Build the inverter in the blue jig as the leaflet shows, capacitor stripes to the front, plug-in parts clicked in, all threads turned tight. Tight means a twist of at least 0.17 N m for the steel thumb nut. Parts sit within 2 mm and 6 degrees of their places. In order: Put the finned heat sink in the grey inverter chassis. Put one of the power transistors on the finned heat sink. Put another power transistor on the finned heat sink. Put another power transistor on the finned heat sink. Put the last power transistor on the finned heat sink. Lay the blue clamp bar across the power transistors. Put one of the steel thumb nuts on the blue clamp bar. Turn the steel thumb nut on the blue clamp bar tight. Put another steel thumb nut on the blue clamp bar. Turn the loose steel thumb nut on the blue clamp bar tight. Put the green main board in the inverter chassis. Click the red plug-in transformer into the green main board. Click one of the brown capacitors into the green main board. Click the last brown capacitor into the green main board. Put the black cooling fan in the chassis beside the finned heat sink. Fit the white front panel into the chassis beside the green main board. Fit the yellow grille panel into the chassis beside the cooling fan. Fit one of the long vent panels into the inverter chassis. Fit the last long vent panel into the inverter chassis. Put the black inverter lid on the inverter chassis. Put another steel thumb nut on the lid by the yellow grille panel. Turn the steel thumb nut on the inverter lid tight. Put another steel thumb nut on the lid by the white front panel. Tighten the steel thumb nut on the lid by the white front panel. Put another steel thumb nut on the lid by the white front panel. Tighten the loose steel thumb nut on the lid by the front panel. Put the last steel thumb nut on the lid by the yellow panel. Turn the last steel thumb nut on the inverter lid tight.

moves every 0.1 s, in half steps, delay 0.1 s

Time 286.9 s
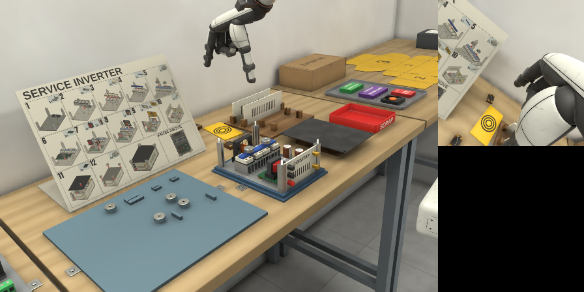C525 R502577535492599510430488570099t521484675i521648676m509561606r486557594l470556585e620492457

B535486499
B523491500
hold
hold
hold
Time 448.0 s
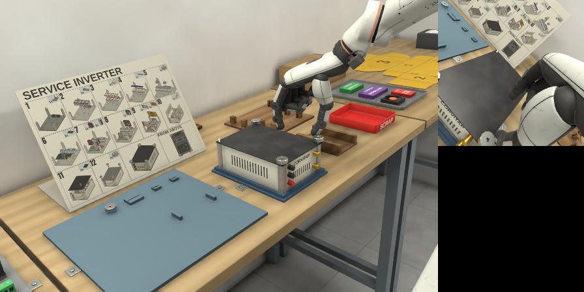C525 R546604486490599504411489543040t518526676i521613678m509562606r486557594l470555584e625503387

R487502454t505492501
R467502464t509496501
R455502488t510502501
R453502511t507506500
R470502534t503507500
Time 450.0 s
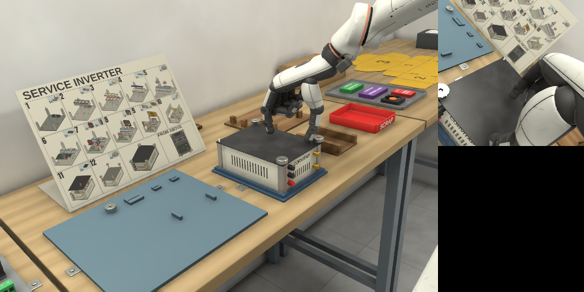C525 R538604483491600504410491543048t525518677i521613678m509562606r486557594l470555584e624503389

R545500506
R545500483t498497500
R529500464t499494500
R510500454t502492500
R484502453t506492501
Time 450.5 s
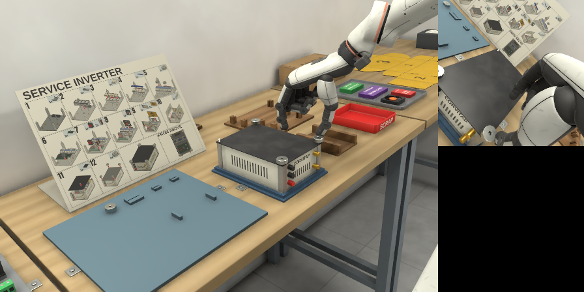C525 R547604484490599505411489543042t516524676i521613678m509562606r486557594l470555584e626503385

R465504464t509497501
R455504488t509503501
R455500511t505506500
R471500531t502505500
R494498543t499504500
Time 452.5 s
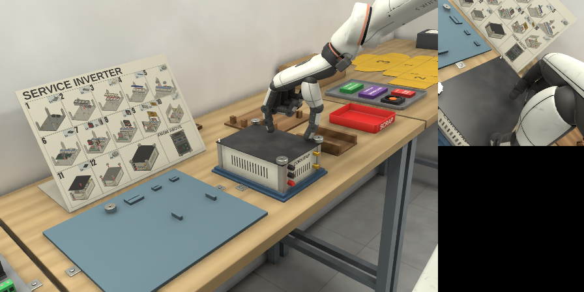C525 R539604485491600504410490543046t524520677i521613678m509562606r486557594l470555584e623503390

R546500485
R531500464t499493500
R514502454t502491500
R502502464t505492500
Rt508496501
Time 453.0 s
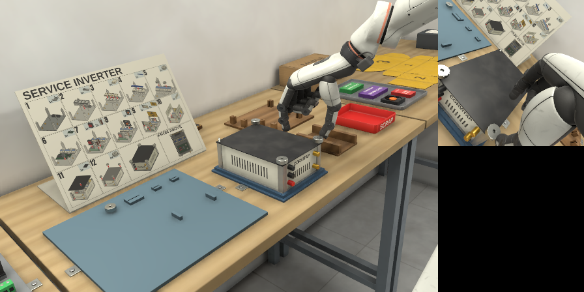C525 R548604482490599505410489543047t515520676i521613678m509562606r486557594l470555584e627503383

hold
Rt504502501
R498500499t502503500
R484498488
R467498480t500504500
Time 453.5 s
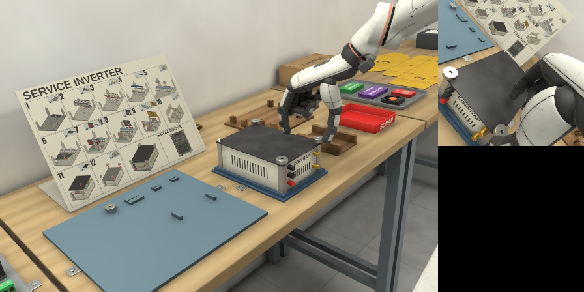C525 R547604480491599504410490543051t523515677i521613678m509562606r486557594l470555584e628504382

R456498492t500506500
R458500514t499505500
R474500532t498502500
R494498543t498500500
R516498541
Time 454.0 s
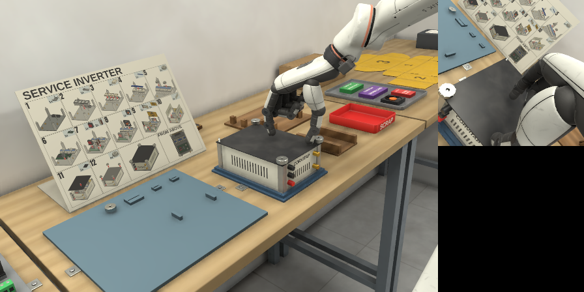C525 R538604481492600504410491543046t523520677i521613678m509562606r486557594l470555584e625503387

R535500527
R543500506
R543498483t499496500
R531500464t500494500
R511502453t503492500
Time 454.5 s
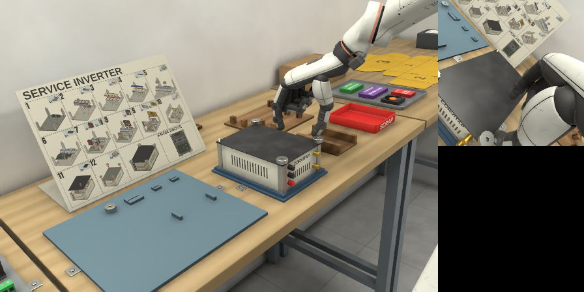C525 R546604486490599504410489543041t519525676i521613678m509562606r486557594l470555584e625503387

R485502454t506493500
R465502464t509497501
R455502488t509502501
R453502511t507506501
R471500531t502505500
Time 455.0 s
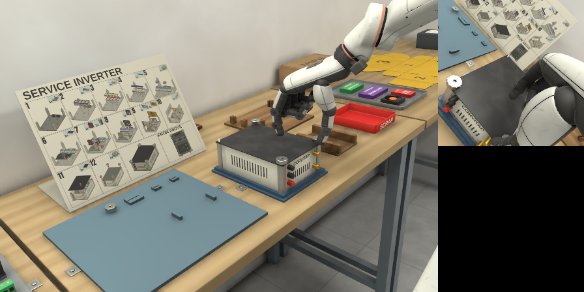C525 R542604478491600504410490543052t523514677i521613678m509562606r486557594l470555584e628504383

R491498542t498503500
R515498539t496502500
R535498527
R545498506
R546500485t497495500
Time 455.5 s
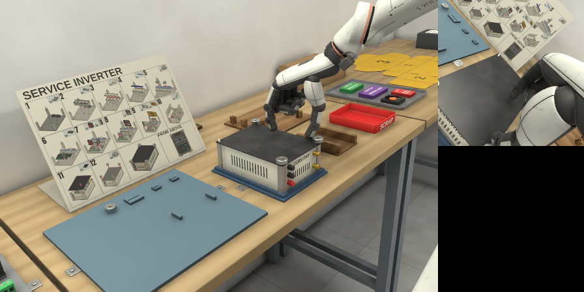C525 R541604487491599504411490543042t524524677i521613678m509562606r486557594l470555584e623503390

R531500464
R518502453t502491500
R506502463t505492500
Rt508494500
hold
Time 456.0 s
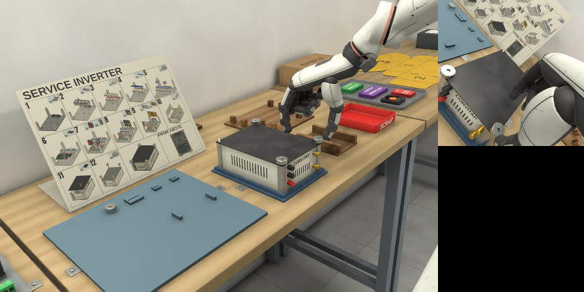C525 R548604480490599505410489543049t518518676i521613678m509562606r486557594l470555584e628504382

Rt501502500
Rt499504499i500497495
R502490501t499509492i500492485
R504484501t501512485i502489479
R508488500499500498500t500503498i502490484
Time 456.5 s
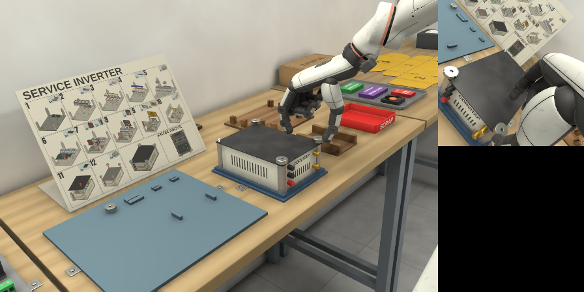C525 R548604480491599504410490543044t522520675i522608672m509562606r486557594l470555584e628504381

R514498498497500497500t499490507i502490492
R515506496496500495500i501490499
R517512495496500493500t502511495i501492500
R517516495498500492500t503522483
R513518496498500494500t502521483
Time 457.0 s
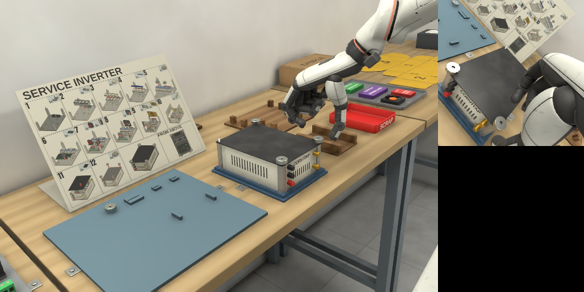C525 R552604479494600502410494544036t522520675i524593657m509562606r486557594l470555584e628504380

R508518498t502510488
R504518499
R502516499t502502498
R500512500t499502498
hold
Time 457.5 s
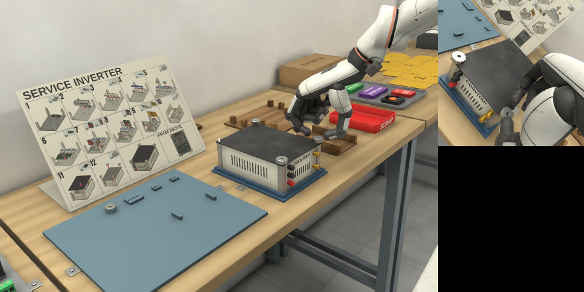C525 R554609478497600501410497544014t526542657i525591657m509562606r486557594l470555584e627504382

hold
Rt499500499
hold
Rt500502500i500497500
Rt500504500i501495500
Rt500504500i501495500
Rt500499500i501494500
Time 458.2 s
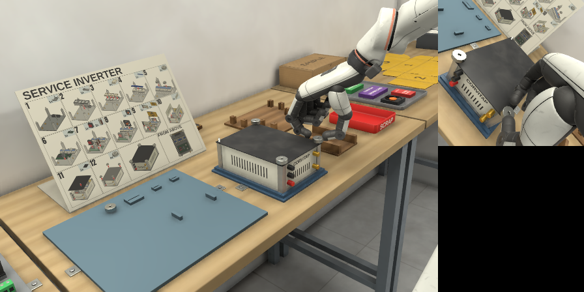C525 R554609478497600501410497544010t524544655i525589657m509562606r486557594l470555584e627504382

Ri500494500
Ri500494500
Ri500494500
Rt500501499i500499499
Rt500505498i501496497m500500498r500500499l500501499
Rt500506498i501495496m500500497r500501497l500501498
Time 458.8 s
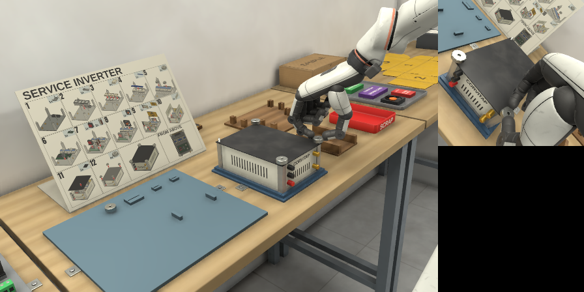C525 R554609478497600501410497544007t524544654i526582657m509562605r486557594l470555584e627504382

R502500499500502500500t500507498i501493497m500500496r500501496l500501497
R502500499500516500500m500500496l501501497
R502500499500528500500t501508498i502492497m500500497r500500497
R504500499500534500500i502491496m500500497l501500498
R504500499500536500500t502509497
R503500497500536500500i501490495r499501498
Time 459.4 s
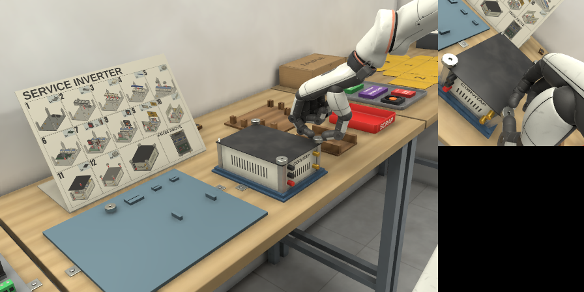C525 R554609478497600501419497559006t523545655i526582658m509562600r486558589l470557580e630504378

R503500497500532500500t503510496i501489494m500500499l500500499
R503500497502530499500
R503500497502530499500
R503500497500528500500t504511495i502487493m500500499r500500499l500500499
R503500497500530500500
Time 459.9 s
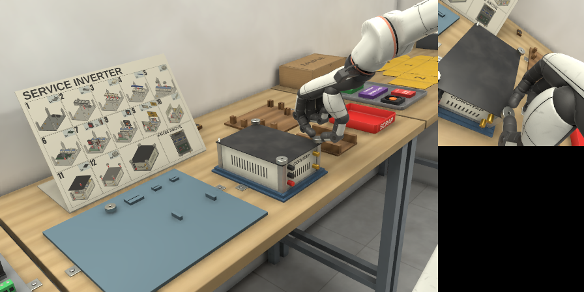C525 R554609478498600502441497581006t522545655i526583658m509562598r486558587l470557579e634505375

R503500497499532498500t505513495i503486493m500500498
R503500497499534498500
R503500497500536500500t505514494i503485492r500501499l501501499
R501500496500538500500
R501500496499544498500t506515493i502484491m500500499r500501498l501501499
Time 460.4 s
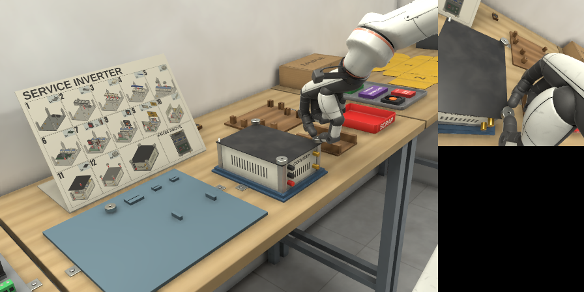C525 R555609478498600503467497594006t522546655i527583658m509562596r486558586l469557578e637505377

R501500496499558498500
R501500496499566498500t507516492i503482490l500500499
R501500496501544498500
Rt508518492m500501499r500500499l500500499
Rt509518492i502481489m500501498r500501499
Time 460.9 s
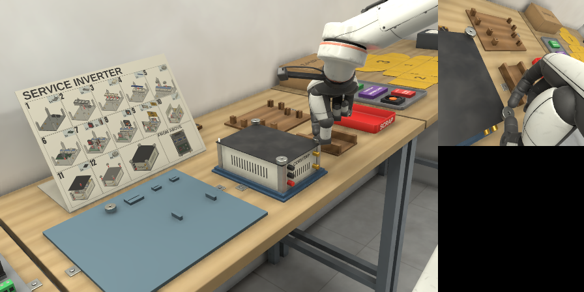C525 R556609478500600504513496599006t520546655i527583658m509562595r486559584l469558577e632504385

hold
R499500498498508501500t510519491i503480489r500501499l501500499
R499500496498542501500
R496500495498576501500t510521490i504480488m500500499r500500499
R491502496499566498500i499478486r499500499l500501499
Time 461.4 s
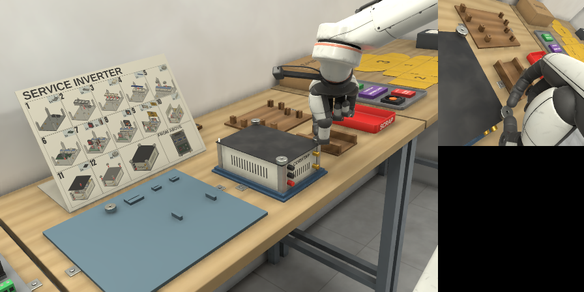C525 R556609477501600503526497596006t522546655i531583658m509563593r486560583l469558576e629503388

R493502498499530498500
Rt509522489i503477486m500500499r500501499
hold
Rt507521490m500500499r500501499l500500499
Rt504510496i501489495r499500500
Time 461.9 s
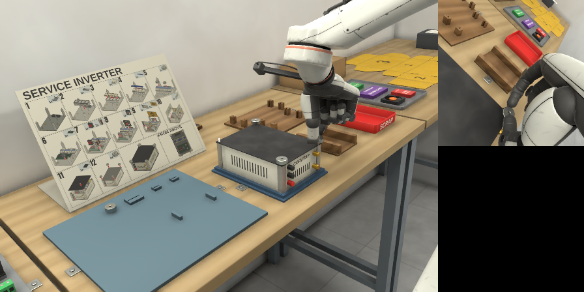C525 R555609477502600503552496585006t522546655i527583659m509563592r486560582l469559575e621503394

Rt502500500i502500500m500500501l500500501
Rt502499500i502501500m500500501l500500501
R501502496t501498500i501502500
Rt500496500i501502500
Rt500495500i501504500
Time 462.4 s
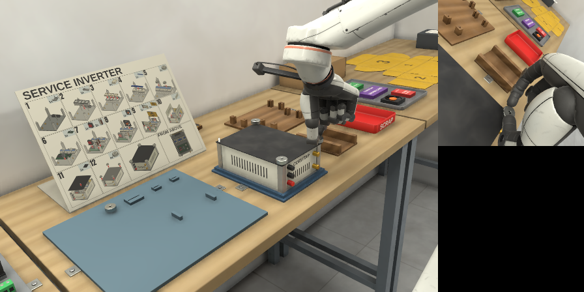C525 R555609477502600503553496585007t523546655i528585659m509563592r485560582l468559575e620503394

Rt500492500i499511499m500499506r500499503l501500502
Rt501495500i497511498m500499508l502496505
Rt501499499i497506498m500500509r501496506l502497505
Ri497500499m500500507r501498505l500500504
Ri498498500r501498505l500501504
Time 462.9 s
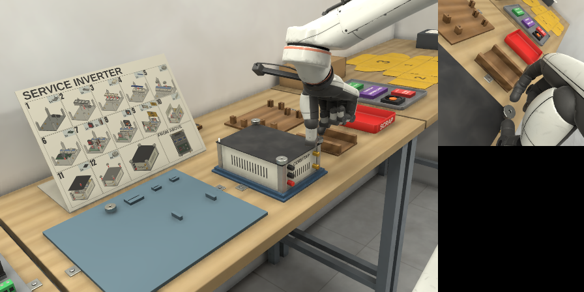C525 R555609477502600503553496585020t523538655i526596657m509562600r485558586l469556579e620503394

Rm500500503r500500503l500500502
R491488496500498500500r500500503l501499504
R473476493500494500500i500499500r500500503l501500502
R442480486500488500500l501500502
R410494478498482501500
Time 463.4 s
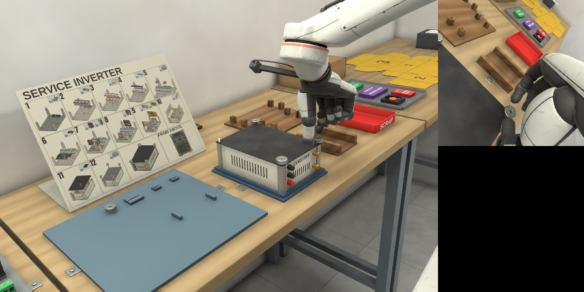C525 R552607476502600503551496586017t524540654i524594657m509562605r486557592l470556584e620503394

R392504471498478501500l500499500
R385508471498478501500
R383510469499476502500
R383510469499476502500
R383510469499476502500
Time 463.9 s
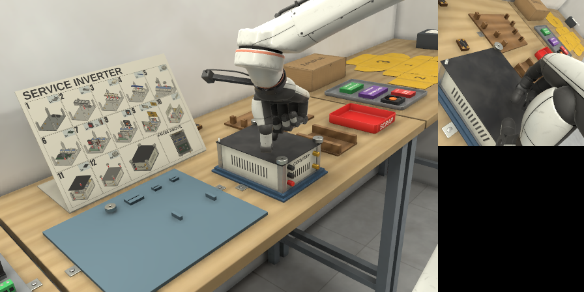C525 R523608469503600503534497594017t524540654i524593657m509562605r486557594l470555584e605505399

R380512468497474503500
R380514468497474505500
R381512470499476504500
R383512469499476504500
R385514469497476505500
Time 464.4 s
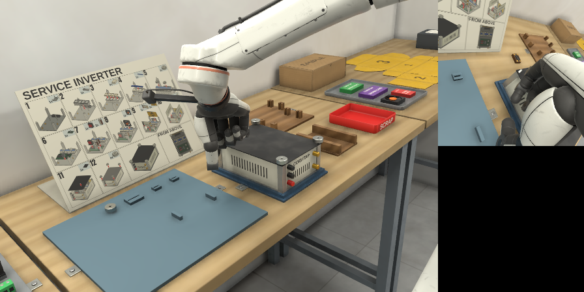C525 R491611460502600502512498599017t524540654i524593657m509562605r486557594l470555584e585512402

R385514471497476505500
R381514470499474502500
R383514469499476502500
R388516472499478504500
R404514478499480504500
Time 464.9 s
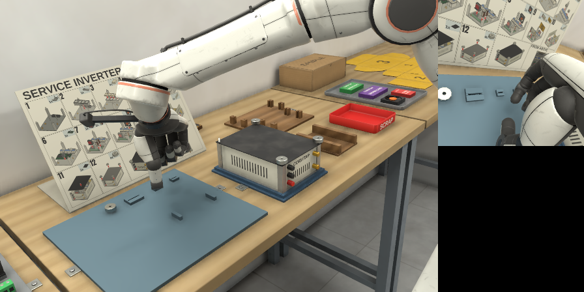C525 R458616451503600501489500599017t524540654i524593657m509562605r486557594l470555584e564525402

R426510482499484504500
R451506489499488504500
R473504493499492504500
R489502497
R498498501
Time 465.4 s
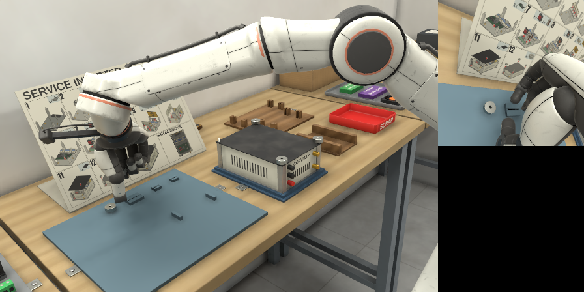C525 R440620447502600500476500597017t524540654i524593657m509562605r486557594l470555584e553537402

hold
hold
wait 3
R502496501
hold
hold
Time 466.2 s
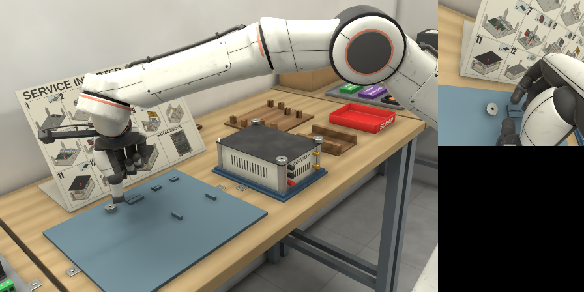C525 R439620447501600500476500597017t524540654i524593657m509562605r486557594l470555584e553537402

R488518501t500499501i499501500
R472538504t500498501i499502500
R474548503i500502500
R486540502
R496528499t500499500
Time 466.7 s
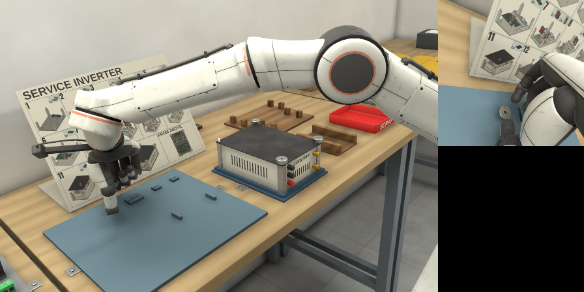C525 R434628447502600500476500597019t524538655i524595657m509562605r486557594l470555584e548544403

R500518500
R502506499
hold
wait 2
Rt501503500i500497500
Rt501506500i500495500
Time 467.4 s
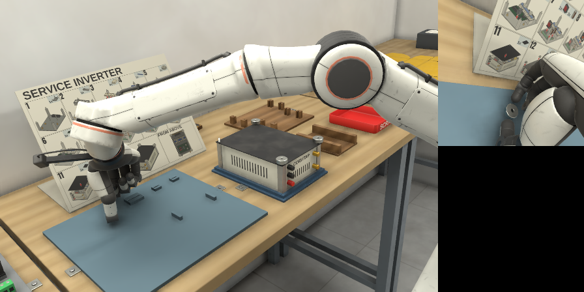C525 R434631447501600500476500597020t524538655i524595657m509562605r486557594l470555584e547546403

hold
Ri500495500
Ri501495500
Ri501495500
Rt500502499i501495500
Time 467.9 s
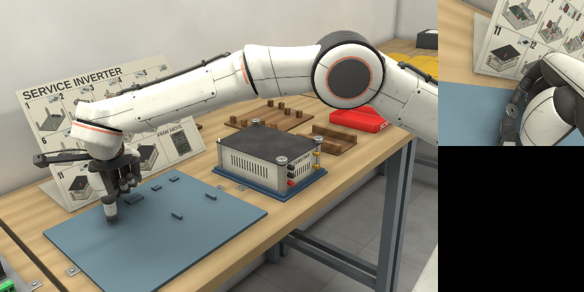C525 R434631447501600500476500597010t525544655i525588656m509562605r486557594l470555584e547546403

Rt500499500i499500500
Rt500502499i500498499m500500499r499501499
Rt500505498i500496498m500499495r500500496l501501497
R505494503500498500500t500507497i501494497l501501496
R520478513501486502500m500500495r500500496
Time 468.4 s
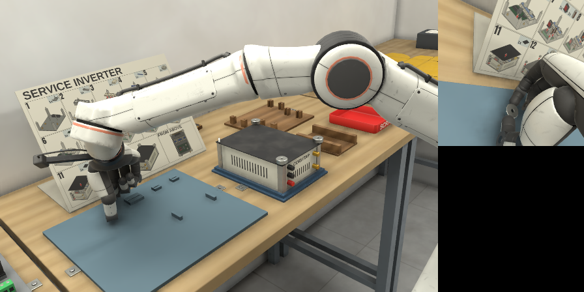C525 R434632447501600500476500597008t525544654i525586656m509562602r486557591l470556583e547546403

R536460525501472502500t500507498i501493498m500500495r500500496l501501496
R559450539498458501500i501493498r500500496
R572454548498448501500m500500496r500501496l501501497
R575460551500446500500i501493497m500500496r500501496l500501497
R567466545500452500500t501507498m500500496r499501496l500501497
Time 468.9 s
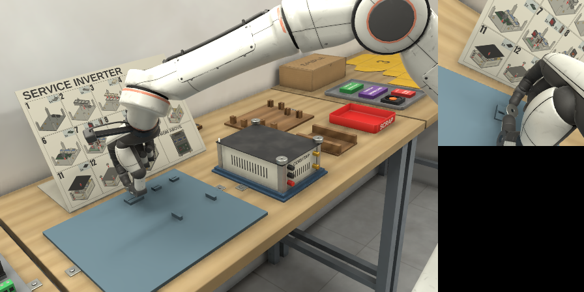C525 R447622456501600500443500582007t524545654i525585656m509562595r486557586l470557577e563527407

R562472541498456501500m500500496r499501496l500501497
R557474538498458501500m500501497l500501497
R552476535498462501500
R547478532498466501500m500502498r500502498l500501498
R547480532498468501500
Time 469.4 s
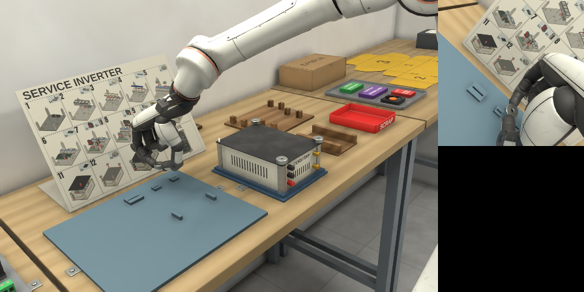C525 R462616466501600500415501553007t525545654i525585656m509563590r486558581l469559573e580516411

R547480532498468501500
R546482530498466499500r499502499
R547482532498464499500
R547482532498464501500
R547482532498464501500
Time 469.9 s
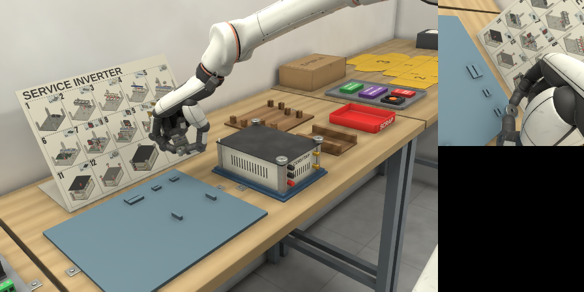C525 R474611475500600500403500523008t525545654i525585656m509564589r485561579l469560572e587513416

R554480536498460499500
R564478542498452499500
R567480543498450501500
R562488541498454499500
R552498535497460497500
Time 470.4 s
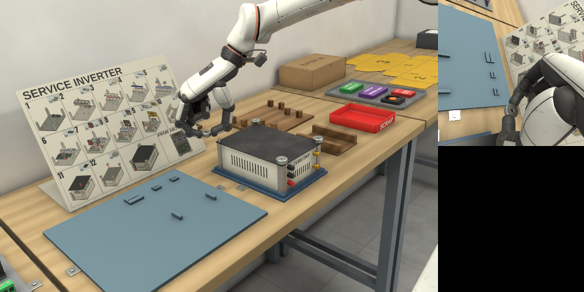C525 R489606486499600501402499481008t525545654i525585656m509564589r485561579l469560572e591515424

R531510520497476497500
R512516507
hold
hold
hold
